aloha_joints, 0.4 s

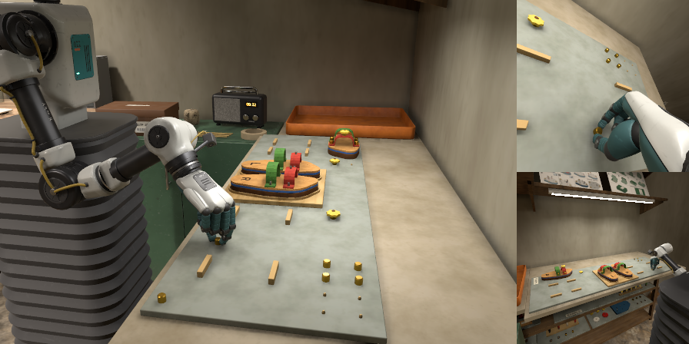R joints 16 4 106 -11 -86 23, 499 -292 27, 0 0 -100, 91 -42 0, 3, tips 15 34 123, 16 60 124, 7 44 68, -10 40 60, -21 40 55. Torso joints 349. Base. Camera 721 -1027 429, -17 93 -33, 98 18 -1
[0.272, 0.066, 1.851, -0.197, -1.496, 0.397, 0.03, 0.015, 0.034, 0.123, 0.016, 0.060, 0.124, 0.007, 0.044, 0.068, -0.010, 0.040, 0.060, -0.021, 0.040, 0.055, 0.349, 0.000, 0.000, 0.000]

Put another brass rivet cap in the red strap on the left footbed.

[0.358, 0.073, 1.936, -0.189, -1.663, 0.361, 0.00, 0.016, 0.037, 0.123, 0.016, 0.058, 0.124, 0.007, 0.044, 0.066, -0.011, 0.042, 0.059, -0.021, 0.040, 0.053, 0.349, 0.000, 0.000, 0.000]
